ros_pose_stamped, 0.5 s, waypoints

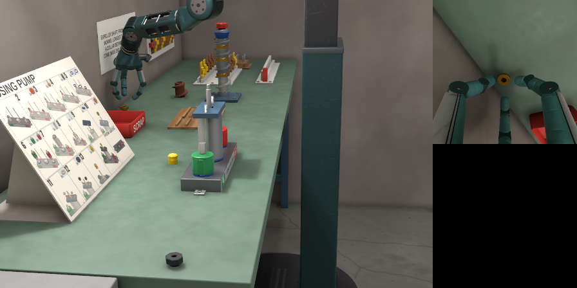R 540 -161 62, 14 1 -99, -51 86 -6, 42, tips 0 -30 153, 26 15 153, -25 15 153. Base. Camera -133 1717 477, 18 -94 -29, -98 -18 -3
pose: {position: {x: 0.5395, y: -0.1610, z: 0.0616}, orientation: {x: -0.264, y: 0.962, z: -0.014, w: 0.067}}
gripper: {position: 0.0425}
thumb: {thumb_x: 0.0000, thumb_y: -0.0295, thumb_z: 0.1525}
index: {index_x: 0.0258, index_y: 0.0149, index_z: 0.1525}
middle: {middle_x: -0.0254, middle_y: 0.0146, middle_z: 0.1527}
base: {forward: 0.0000, left: 0.0000, turn_left: 0.000}

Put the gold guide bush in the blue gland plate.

pose: {position: {x: 0.5479, y: -0.1586, z: 0.0225}, orientation: {x: -0.265, y: 0.962, z: -0.016, w: 0.067}}
gripper: {position: 0.0429}
thumb: {thumb_x: 0.0000, thumb_y: -0.0303, thumb_z: 0.1531}
index: {index_x: 0.0260, index_y: 0.0153, index_z: 0.1526}
middle: {middle_x: -0.0258, middle_y: 0.0146, middle_z: 0.1528}
base: {forward: -0.0001, left: 0.0000, turn_left: 0.000}
